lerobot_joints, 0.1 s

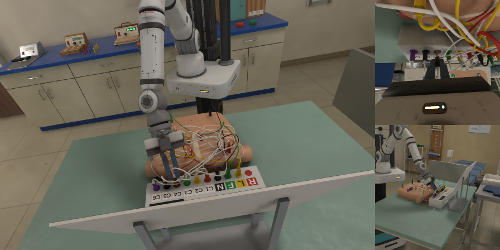R joints -14 42 103 95 17 -116, 691 224 892, 48 42 -77, -65 76 0, 11. Torso joints 499. Base. Camera 992 486 1374, -67 -41 -62, -42 90 -14
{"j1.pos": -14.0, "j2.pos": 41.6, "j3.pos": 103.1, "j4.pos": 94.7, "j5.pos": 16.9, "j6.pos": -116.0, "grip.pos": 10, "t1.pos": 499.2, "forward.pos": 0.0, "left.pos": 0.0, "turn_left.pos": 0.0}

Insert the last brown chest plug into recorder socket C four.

{"j1.pos": -14.0, "j2.pos": 42.2, "j3.pos": 103.0, "j4.pos": 96.5, "j5.pos": 17.0, "j6.pos": -117.8, "grip.pos": 0, "t1.pos": 499.2, "forward.pos": 0.0, "left.pos": 0.0, "turn_left.pos": 0.0}
